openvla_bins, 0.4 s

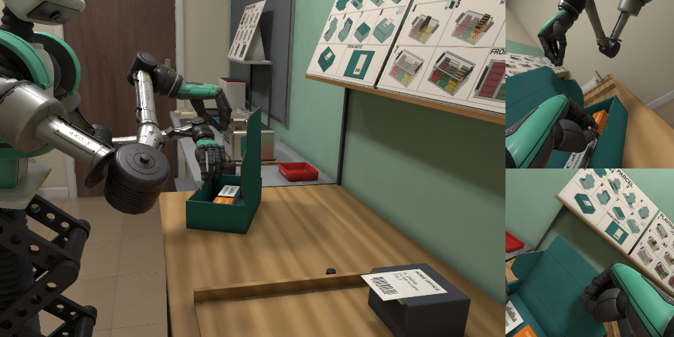R -79 -106 1056, 40 84 36, 89 -45 8, 0, tips 14 42 124, 22 50 125, 4 50 125, -13 51 122, -27 52 109. L -133 23 1221, 8 95 -31, -28 32 90, 0, tips 16 -46 122, 22 -55 127, 4 -47 124, -12 -51 122, -28 -53 109. Base. Camera 459, 3 -96 -28

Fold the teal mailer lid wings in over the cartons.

127 127 130 128 130 129 0 128 128 128 128 128 128 128 128 128 128 128 128 128 128 128 128 128 128 128 128 128 0 128 128 128 128 128 128 128 128 128 128 128 128 128 128 128 128 128 128
